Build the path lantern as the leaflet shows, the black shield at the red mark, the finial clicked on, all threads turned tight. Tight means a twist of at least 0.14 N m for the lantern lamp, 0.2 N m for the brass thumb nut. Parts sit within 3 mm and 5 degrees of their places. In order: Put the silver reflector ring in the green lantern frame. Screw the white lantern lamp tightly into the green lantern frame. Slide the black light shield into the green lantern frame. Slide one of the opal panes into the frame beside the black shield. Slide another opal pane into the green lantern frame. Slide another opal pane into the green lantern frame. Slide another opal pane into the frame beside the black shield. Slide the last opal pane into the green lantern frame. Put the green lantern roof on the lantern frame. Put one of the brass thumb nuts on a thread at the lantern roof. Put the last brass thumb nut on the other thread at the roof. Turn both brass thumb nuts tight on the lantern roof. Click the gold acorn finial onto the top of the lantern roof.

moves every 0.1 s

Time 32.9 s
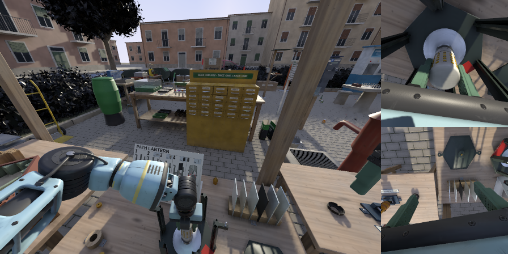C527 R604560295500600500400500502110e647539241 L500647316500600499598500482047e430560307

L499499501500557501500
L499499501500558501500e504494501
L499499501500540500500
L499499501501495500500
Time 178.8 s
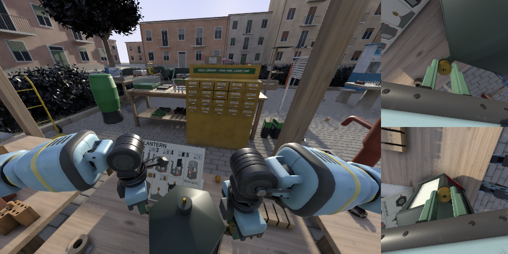C527 R533602296500600500516500401025e609557288 L467604312500600499539499408025e393552288

hold
L500500500500501500511
hold
hold
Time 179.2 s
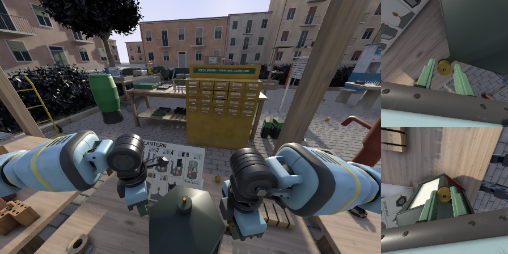C527 R533602296500600500516500401025e609557288 L467604312500600499539499408036e393552288

hold
L500499500
L500489500
L497479500500498500514
L486474496500490500500
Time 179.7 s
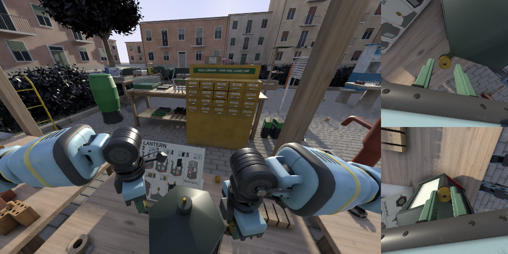C527 R533602296500600500516500401025e609557288 L465598312500600499541499409047e393550288

L472475492500481500500e476484481
L459479489500476500500
L450483486500474500500
L446485485500473500500
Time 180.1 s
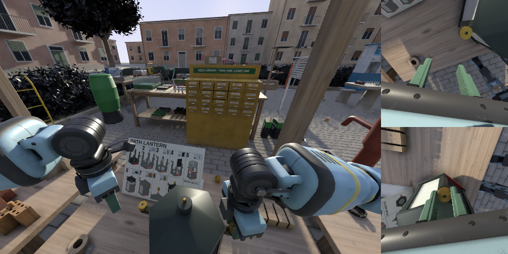C527 R533602297500600500516500401025e609557288 L446589307501600500571500430050e379546276

L446486485500473500500
L447486485499474500500
L447487485499474501500
L449487486500475501500
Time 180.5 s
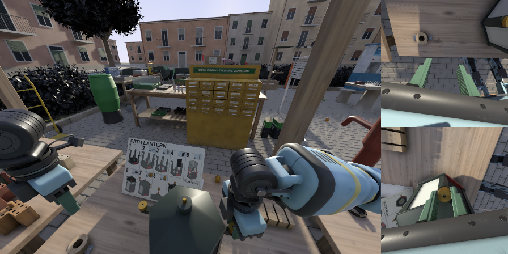C527 R533602297500600500516500401025e609557288 L423583300500600500593500464050e365546255

L454488488500478500500
L465491490500483500500
L476494493500488501500
L488497497500494501500
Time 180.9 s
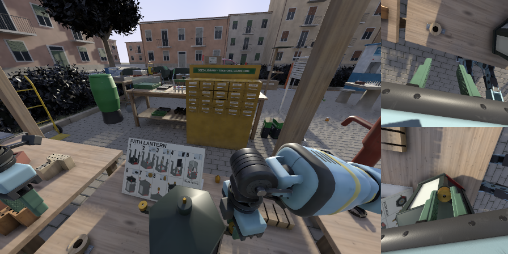C527 R533602297500600500516500401025e609557288 L409579296500600500599500487050e360547241

hold
hold
hold
hold
R500500500500501500511
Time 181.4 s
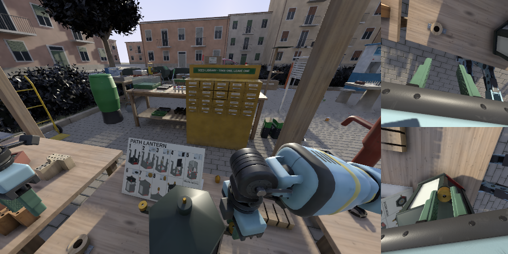C527 R533602297500600500516500401025e609557288 L408579296500600500599500487050e360547240

hold
hold
hold
R500498500
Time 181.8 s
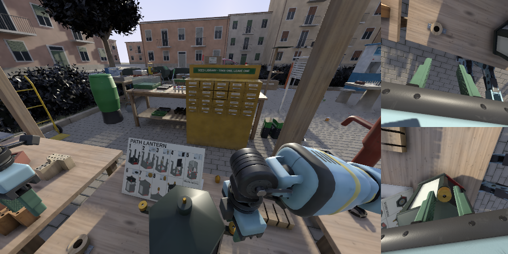C527 R533602297500600500515500401036e609557288 L409579296500600500599500487050e360547240

R500489500
R500477500
R500465500e497474502
R499458501e500455499
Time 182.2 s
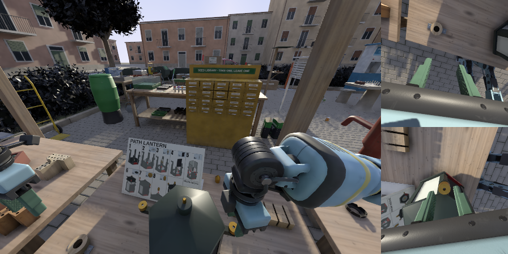C527 R533593296500600500515500401036e609551288 L409579296500600500599500487050e360547240

R500463500e499458497
R500474500e499474497
R500488500
R500496500
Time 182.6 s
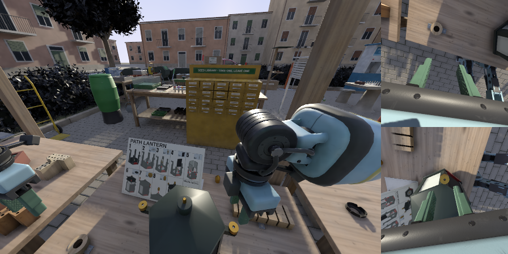C527 R533581296500600500515500401036e609538287 L409579296500600500599500487050e360547240

hold
hold
B503499505
B513497519
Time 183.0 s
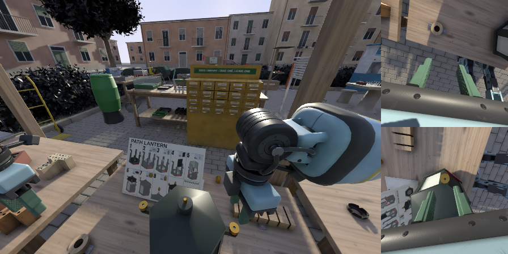C527 R533581297500600500515500401036e609538287 L409579296500600500599500487050e360547241

B526495537
B534494548
B534494548
R500500501 B527495538
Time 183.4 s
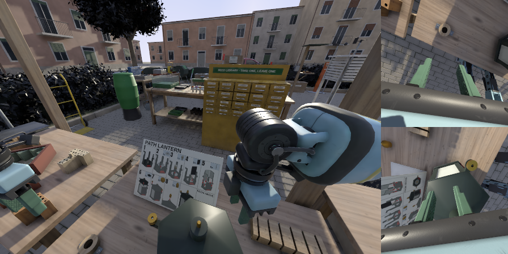C528 R533581296500600500515500401036e609538283 L408579296500600500599500487050e360547239

B514498521
hold
hold
hold
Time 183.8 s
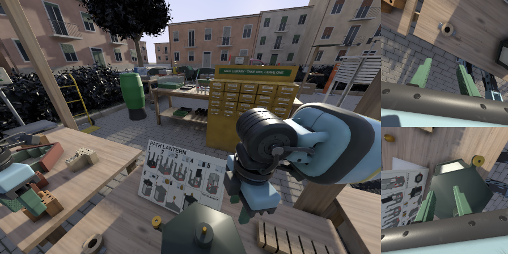C527 R533581297500600500515500401036e609538288 L409579296500600500599500487050e360547241

hold
hold
hold
hold
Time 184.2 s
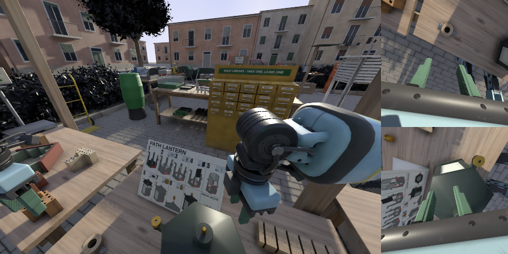C527 R533581296500600500515500401036e609538287 L409579296500600500599500487050e360547240

R503492502500500500520e504490496
R508488507500499500500e508483492
R520503515e515495489
R531525523500498500500
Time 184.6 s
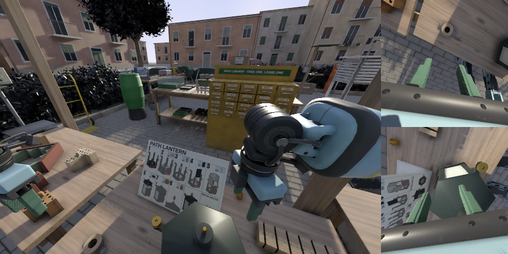C527 R539581301500600500516500401056e613535284 L409580296500600500599500487050e360547240

R536536528500498500500
R536539529500498499500
R532541530500498499500
R528541533501498500500
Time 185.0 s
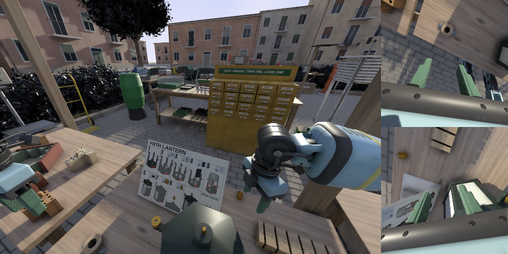C527 R554598315500600499520500402056e621545279 L409579296500600500599500487050e360547240

R524542536501498500500
R520542538500498499500
R516542539500497499500
R513542541
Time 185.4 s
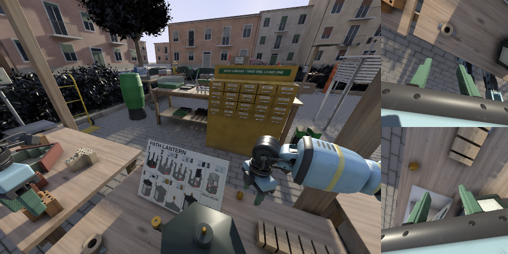C527 R562617332500600499523499403056e620554281 L409579296500600500599500487050e360547240

R510541542501498500500
R508540542501498500500
R507539541501498500500
R505535538501498500500
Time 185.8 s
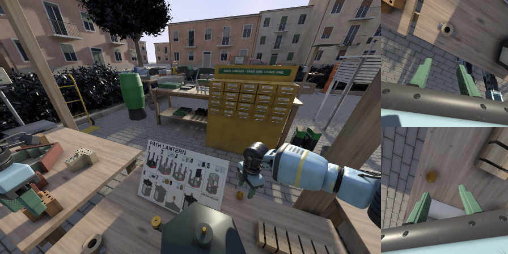C527 R566634350500600499526499403056e610563287 L409579296500600500599500487050e360547240

R502527530
R500518521501499500500
R499508511
hold
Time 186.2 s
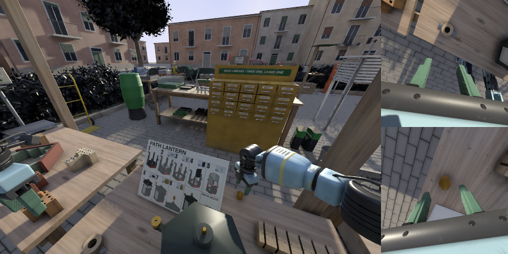C527 R567641357500600500527500404056e600568291 L409579296500600500599500487050e360547240

hold
R499500500
hold
hold
R499510500
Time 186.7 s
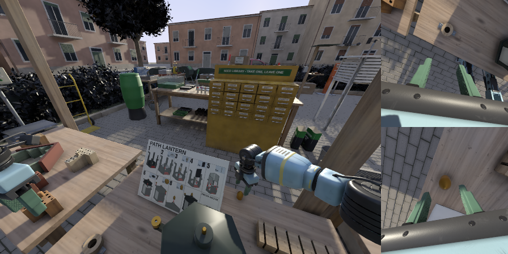C527 R566641358500600500527500404056e600568291 L409579296500600500599500487050e360547240

R499521500500500499492
R500528499
R501529499
R500527500
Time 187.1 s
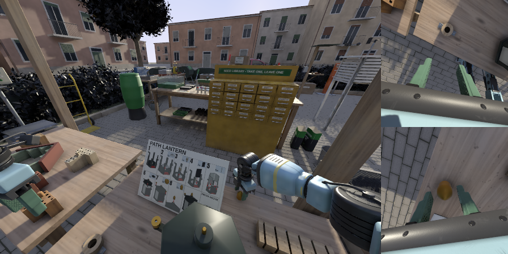C527 R566653357501600500527500404048e597574291 L409579296500600500599500487050e360547240

R500521500
R500512500
hold
R500500500500500500500
R500499500500500500460
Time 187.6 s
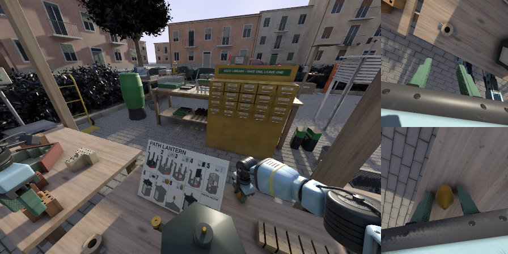C527 R566658357501600500527500404048e594577291 L409579296500600500599500487050e360547240

R500500500500500500460
R500500500500500500460
R500500500500500500466
hold
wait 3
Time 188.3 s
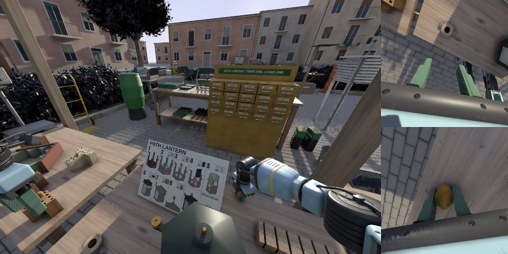C527 R566658357501600500527500404030e594577291 L409579296500600500599500487050e360547240

R500488500
R499474499
R496462491500496500500
R493457480499491501500
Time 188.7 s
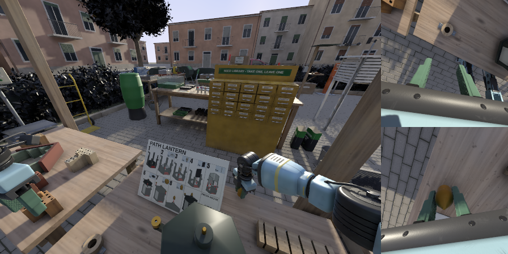C527 R565648356501600500529500404030e599572290 L409579296500600500599500487050e360547240

R490453473499488501500
R488450468499487500500
R487450466499486500500
R486450465499485500500e520473491
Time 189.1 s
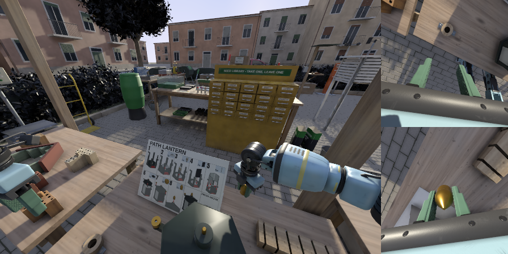C527 R561627342501600500547500412030e612561286 L409579296500600500599500487050e360547240

R485451464499485500500
R483452464499485500500
R479453464499484501500
R475455463499484501500
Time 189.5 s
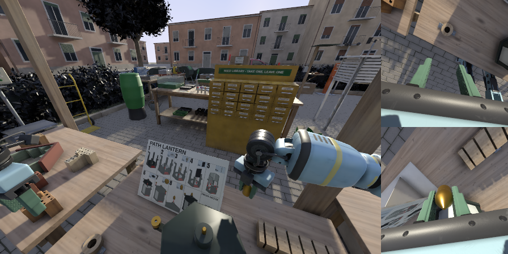C527 R554606326500600500566500425030e617551283 L409579296500600500599500487050e360547240

R471458463499484500500
R467461464499484500500
R463464464500484500500e483479510
R460466464500484500500e475477513
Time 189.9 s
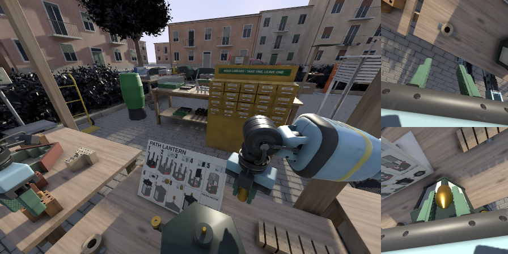C527 R540589310501600501582500443030e612542285 L409579296500600500599500487050e360547240

R457469464499484500500e470479515
R456472465499484501500e465481515
R456475467499485501500e461481514
R458479470499486500500
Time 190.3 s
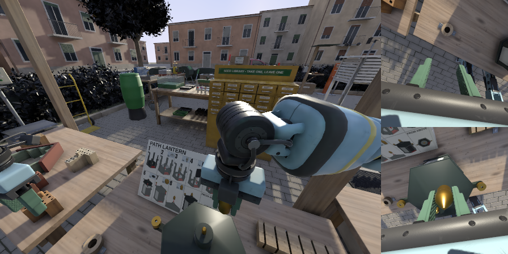C527 R522577295501600501593500464030e598534292 L409579296500600500599500487050e360547240

R467485477500490500500
R477490485500493501500
R488496492
hold
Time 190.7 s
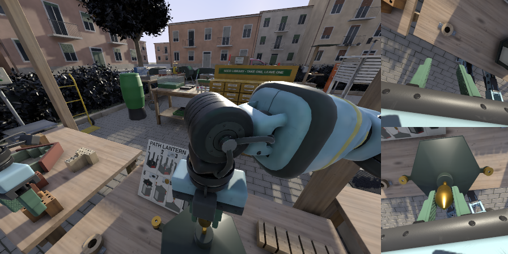C527 R512572287501600500597499475030e587530294 L409579296500600500599500487050e360547240

hold
hold
R501507499
R502514499
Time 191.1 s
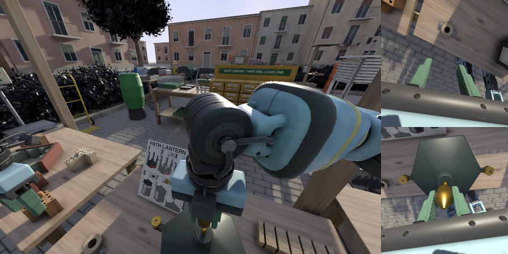C527 R512573287500600500597500475030e587530295 L409579296500600500599500487050e360547240

R502516499
R500514499
R499508500
R500503500
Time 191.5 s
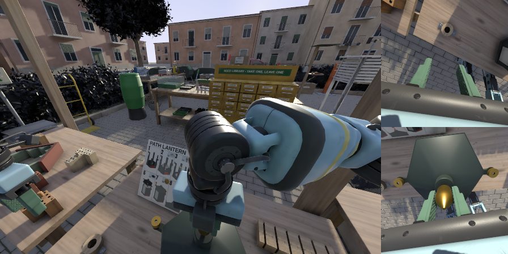C527 R512579287500600500597500475030e587533295 L409579296500600500599500487050e360547240

hold
hold
hold
R500502500
R500504500
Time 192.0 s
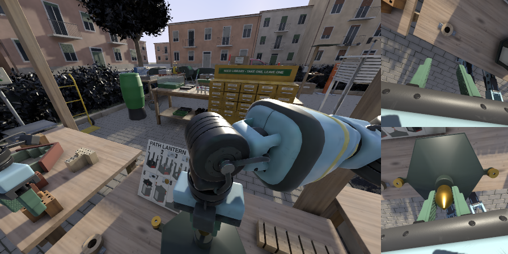C527 R512579287500600500597500475030e588534295 L409579296500600500599500487050e360547240

R500506500
R500506500
R500505500
R500505500
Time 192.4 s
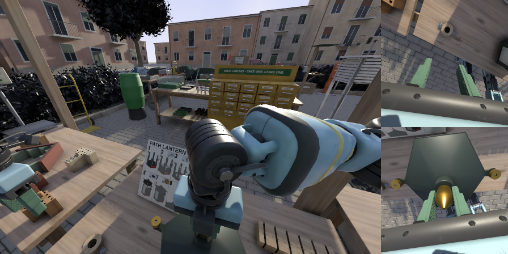C527 R512582287500600500597500475030e588535295 L409579296500600500599500487050e360547240

R500505500
R500505500
R500505500
R500500500
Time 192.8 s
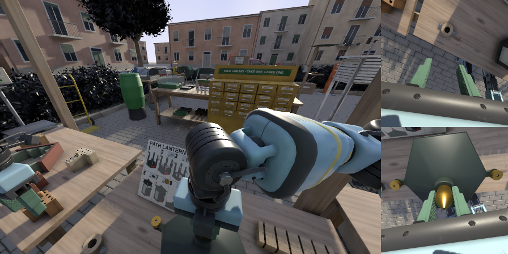C527 R512583287500600501597500475030e588536296 L409579296500600500599500487050e360547240

hold
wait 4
R500501500
R500503500
R500506500
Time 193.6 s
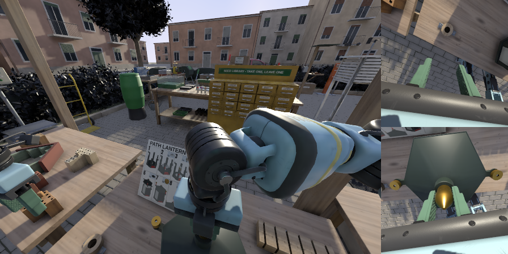C527 R512583287500600500597500475030e588536296 L409579296500600500599500487050e360547240

R500508500
R500510500
R500513500
R500515500
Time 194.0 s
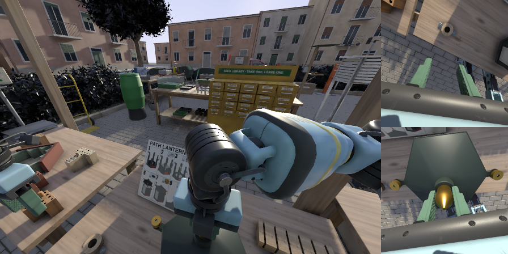C527 R512584287500600501597500475030e588536296 L409579296500600500599500487050e360547240

R500517500
R500500501500500500500
hold
hold
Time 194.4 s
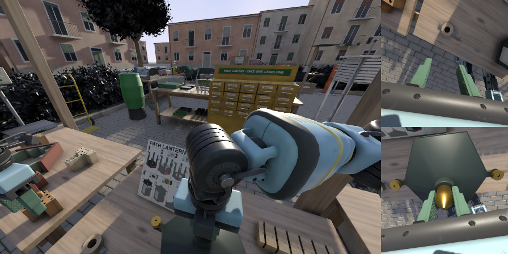C527 R512583286500600501597501475030e588536295 L409579296500600500599500487050e360547240

hold
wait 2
R500500500499499499500
R500499500
hold
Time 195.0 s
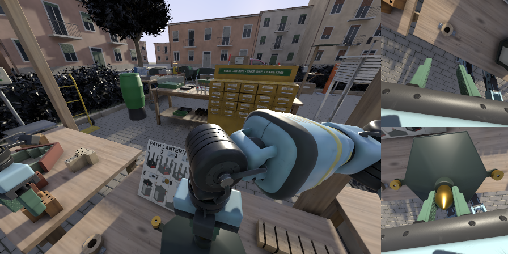C527 R512584287500600501597501475030e588536296 L409579296500600500599500487050e360547240

R500498500
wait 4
R500500500500500500500
hold
hold
hold
R500500500500500500520
hold
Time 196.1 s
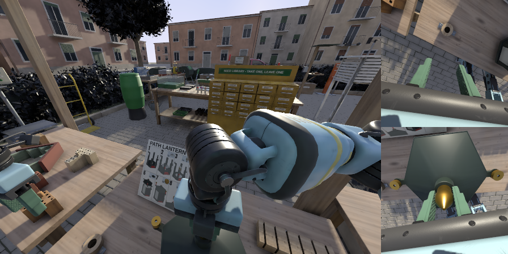C527 R512584287500600501597501475039e588536296 L409579296500600500599500487050e360547240

hold
hold
R500495500
R500483500500500499500
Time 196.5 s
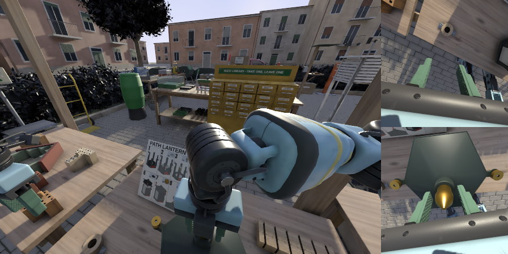C527 R512583287500600501597501475050e588536296 L409579296500600500599500487050e360547240

R500472500
R500466500
R503466497499500500540
R508469490499500500540
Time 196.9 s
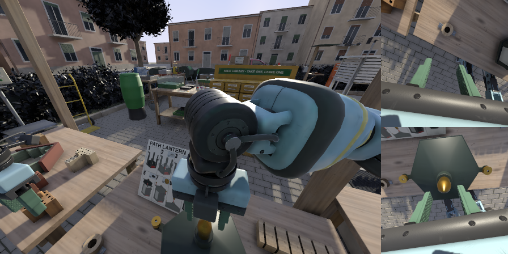C527 R512569286500600500597500475056e587529294 L409579296500600500599500487050e360547240

R515474480500500500540
R524483468500500500530
R528492464
R523496470
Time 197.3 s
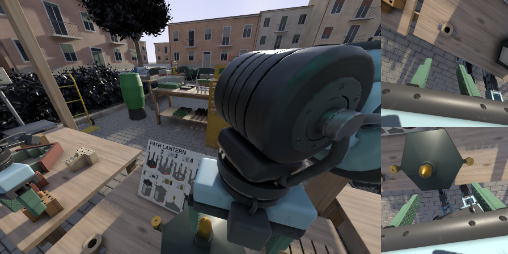C527 R522561274500600501597500475100e595523290 L409579296500600500599500487050e360547240

R515497480
R507499491
hold
hold
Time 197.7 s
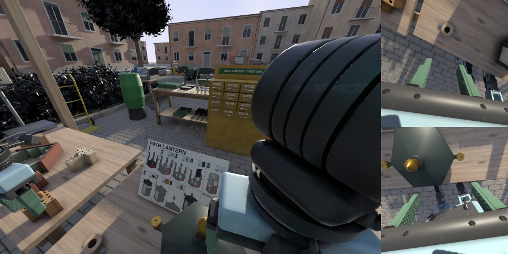C527 R526561269500600500597500475100e598522288 L409579296500600500599500487050e360547240

hold
hold
hold
hold
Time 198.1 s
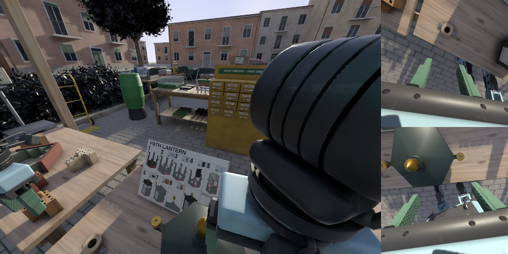C527 R526561269501600500597499475100e598522288 L409579296500600500599500487050e360547240

hold
hold
hold
hold
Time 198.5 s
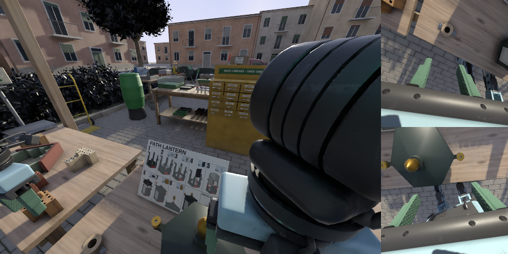C527 R526561269501600500597499475100e598522288 L409579296500600500599500487050e360547240

done
